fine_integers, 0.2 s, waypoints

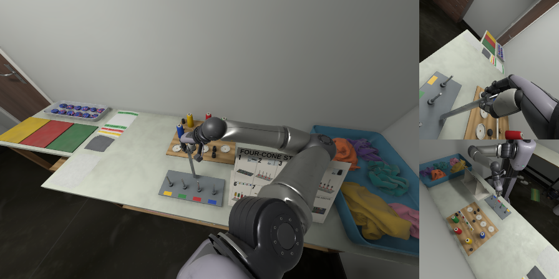R 407 -242 254, 6 1 -100, 97 25 6, 6, tips 12 31 104, 20 48 105, 4 50 105, -9 36 47. Base. Head -45 49. Camera 105 -58 716, 46 -47 -75, -71 -70 0
40729,-24155,25367,19053,24500,726,578,1180,3061,10351,1971,4795,10462,419,5003,10469,-909,3636,4715,0,0,0,-7913,8493

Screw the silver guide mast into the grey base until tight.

40659,-24196,24916,19372,24248,731,0,1337,4967,9545,1796,3899,10104,428,3720,9792,-913,3643,4718,9,5,0,-7904,8490
